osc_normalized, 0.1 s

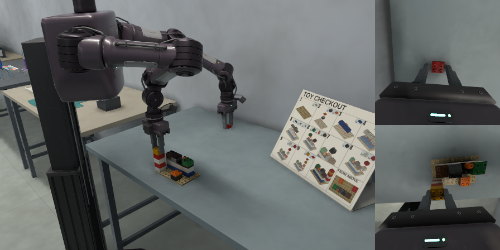R 242 16 102, 0 0 -100, 67 -74 0, 30. L 563 431 15, 0 0 -100, -67 -74 0, 44. Base. Camera 376 -1151 658, -1 93 -37, 100 -1 -7

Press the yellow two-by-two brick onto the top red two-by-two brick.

[0.000, -0.001, 0.006, 0.000, 0.000, 0.000, 0.19, 0.003, -0.002, -0.003, 0.000, 0.000, 0.000, 0.92, 0.000, 0.000, 0.000]
